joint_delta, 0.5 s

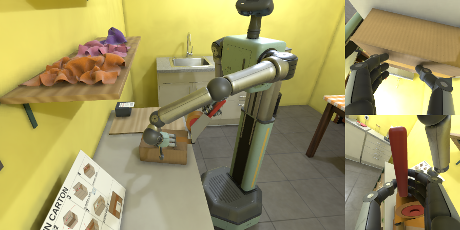R joints -19 16 -45 140 -6 -33 54, 348 122 290, 60 79 -13, 69 -43 59, 16, tips 0 -17 145, 23 16 147, 0 16 146, -23 16 146. L joints 85 6 -137 36 -42 79 -62, 586 70 129, -48 -55 -69, 85 -49 -20, 59, tips 0 39 145, 23 -38 147, 0 -38 146, -23 -38 147. Torso joints 831. Base. Camera 870 862 786, -33 -80 -50, -92 38 -1

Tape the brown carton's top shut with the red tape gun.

R409488430423595657160485t500528485i500484494m500484493r500482493 L489492490483508503507515t500514500i500505500m500500501r500500500 B500500500
